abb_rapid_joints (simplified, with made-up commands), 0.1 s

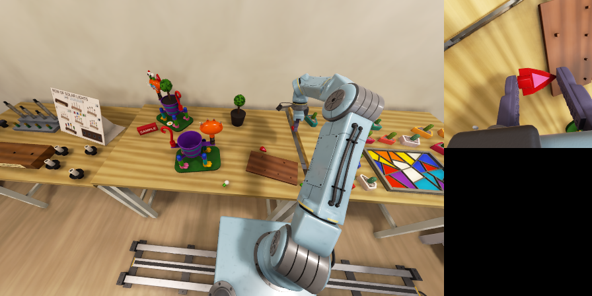R joints 22 50 24 69 -57 100 78, 624 -132 172, -30 -12 -95, -93 27 26, 41. Torso joints 512. Base. Camera 16 192 694, 63 6 -78, 10 -100 0
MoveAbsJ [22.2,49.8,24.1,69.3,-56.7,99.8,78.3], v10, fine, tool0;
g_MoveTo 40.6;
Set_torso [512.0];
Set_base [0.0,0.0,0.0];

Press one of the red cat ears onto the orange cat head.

MoveAbsJ [23.0,49.8,26.5,70.9,-55.7,97.9,71.4], v100, fine, tool0;
g_MoveTo 31.0;
